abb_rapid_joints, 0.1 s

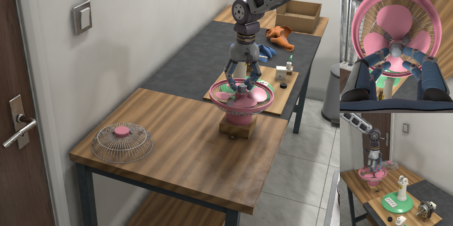R joints 31 21 105 0 54 -59, 743 -267 167, 0 0 -100, 89 46 0, 28, tips 18 -22 147, 18 22 147, -18 22 146, -18 -22 146. Torso joints 345. Camera 444 1005 830, 34 -78 -52, -91 -40 1
MoveAbsJ [31.3,20.8,105.3,-0.1,54.1,-58.6], vmax, fine, tool0;
g_MoveTo 28.3;
Set_thumb [17.9,-22.4,147.1];
Set_index [18.4,21.9,146.8];
Set_middle [-18.4,22.0,146.5];
Set_ring [-18.4,-21.9,146.3];
Set_torso [345.0];

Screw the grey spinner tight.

MoveAbsJ [30.7,21.1,104.9,-0.2,54.2,-77.0], vmax, fine, tool0;
g_MoveTo 28.1;
Set_thumb [17.9,-22.3,147.1];
Set_index [18.4,21.7,146.8];
Set_middle [-18.4,21.5,146.5];
Set_ring [-18.4,-22.0,146.3];
